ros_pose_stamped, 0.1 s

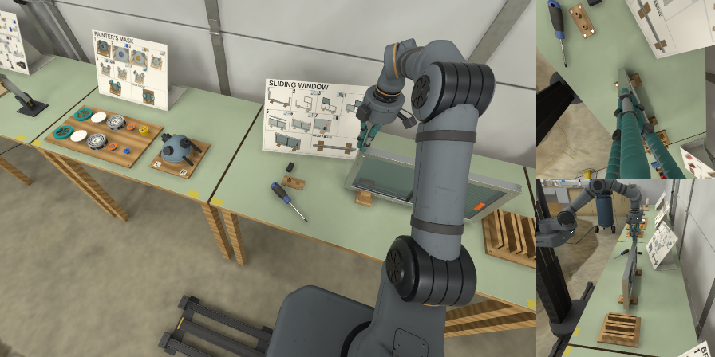R 650 99 248, 1 0 -100, 95 32 0, 8. Base. Camera 8 193 880, 54 20 -82, 34 -94 0
pose: {position: {x: 0.6497, y: 0.0993, z: 0.2484}, orientation: {x: 0.584, y: 0.812, z: 0.000, w: 0.003}}
gripper: {position: 0.0082}
base: {forward: 0.0000, left: 0.0000, turn_left: 0.000}

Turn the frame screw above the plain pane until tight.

pose: {position: {x: 0.6493, y: 0.1003, z: 0.2484}, orientation: {x: 0.769, y: 0.639, z: 0.001, w: 0.001}}
gripper: {position: 0.0000}
base: {forward: 0.0000, left: -0.0001, turn_left: 0.000}
